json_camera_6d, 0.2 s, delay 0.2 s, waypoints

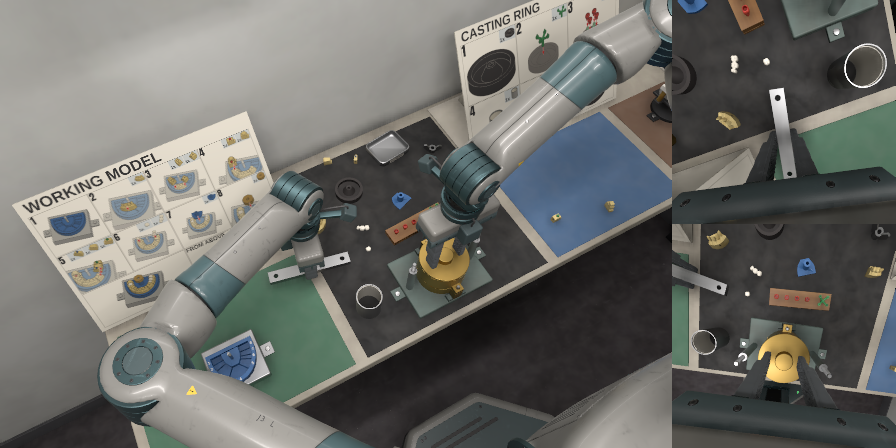R 206 57 960, 4 50 87, 89 -41 19, 48. L -55 87 1041, 4 50 87, 26 83 -49, 24. Base. Camera 1810, -4 -50 -87
{"right": {"position": [0.206, 0.057, 0.960], "rotation": [-0.452, -0.764, 0.460, 0.891, -0.411, 0.193], "gripper": 0.048}, "left": {"position": [-0.055, 0.087, 1.041], "rotation": [0.964, -0.246, 0.102, 0.263, 0.832, -0.488], "gripper": 0.024}, "base": [0.000, 0.000, 0.000]}

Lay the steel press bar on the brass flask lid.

{"right": {"position": [0.205, 0.043, 0.935], "rotation": [-0.457, -0.761, 0.460, 0.888, -0.413, 0.201], "gripper": 0.048}, "left": {"position": [-0.055, 0.087, 1.040], "rotation": [0.962, -0.255, 0.100, 0.271, 0.832, -0.484], "gripper": 0.001}, "base": [0.000, 0.000, 0.000]}
